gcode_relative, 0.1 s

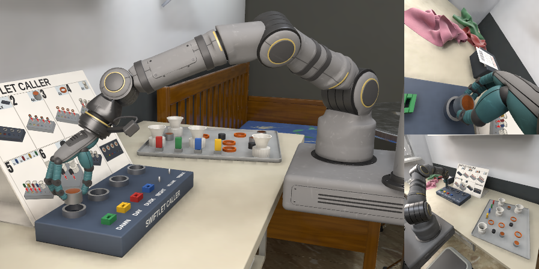R 542 396 86, 0 0 -100, 65 76 0, 27, tips 13 18 104, 20 57 106, 5 58 105. Base. Camera 73 1064 395, 30 -92 -24, -95 -31 1

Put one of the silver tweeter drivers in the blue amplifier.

G91 G1 X0.3 Y-0.7 Z-2.4 A0.0 B0.0 C0.0 S12.3
